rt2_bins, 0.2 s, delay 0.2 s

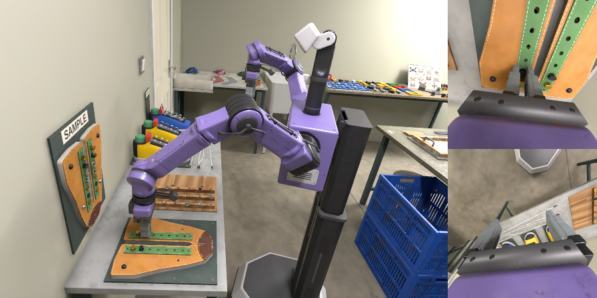R 324 -225 318, 0 0 -100, 0 100 0, 94. L 509 476 34, 1 0 -100, -28 96 0, 16. Base. Camera 141 1113 707, 19 -87 -45, -97 -25 8

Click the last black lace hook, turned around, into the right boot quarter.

0 128 128 128 128 128 128 0 128 128 132 128 128 128 255 128 128 128
